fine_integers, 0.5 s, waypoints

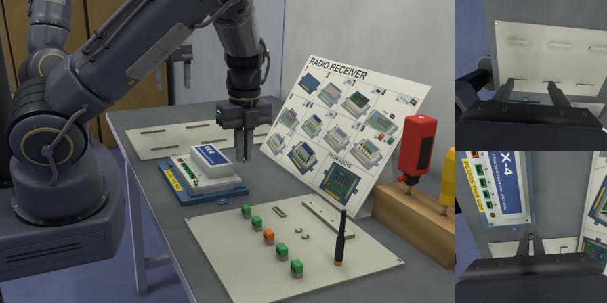R 438 -79 91, 0 0 -100, 100 0 0, 8. L 393 326 166, 0 0 -100, 100 -1 0, 72. Base. Camera 82 -869 443, 35 86 -37, 93 -37 0
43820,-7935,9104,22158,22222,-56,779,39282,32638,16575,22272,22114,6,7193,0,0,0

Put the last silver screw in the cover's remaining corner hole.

42978,-6108,5905,22391,22103,11,0,39284,32547,16598,22305,22126,-39,7193,18,8,0
